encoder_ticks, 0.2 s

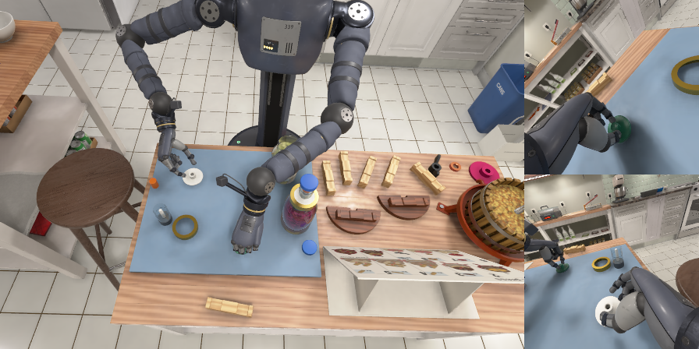R joints 12 68 -34 120 35 -31 93, 514 -238 65, 26 69 -68, 94 -35 0, 25, tips 15 19 124, 15 74 125, 6 44 74, -10 40 66, -22 39 60. L joints 69 0 -65 46 37 -60 36, 726 -19 43, 0 0 -100, -98 18 0, 6, tips 15 -32 124, 16 -62 125, 6 -44 75, -10 -40 66, -22 -39 60. Torso joints 653. Base. Camera 999 43 874, -53 -4 -85, -14 99 4
2190,2825,1666,3408,2446,1699,3105,25,15,19,124,15,74,125,6,44,74,-10,40,66,-22,39,60,2830,2044,1304,2567,2471,1363,2457,6,15,-32,124,16,-62,125,6,-44,75,-10,-40,66,-22,-39,60,653,0,0,2048

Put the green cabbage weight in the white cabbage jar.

2190,2825,1666,3408,2446,1699,3106,25,15,19,124,15,74,125,6,44,73,-10,40,65,-21,39,59,2830,2044,1304,2568,2471,1362,2457,0,16,-47,119,18,-48,121,6,-44,72,-10,-40,63,-21,-39,57,653,0,0,2048
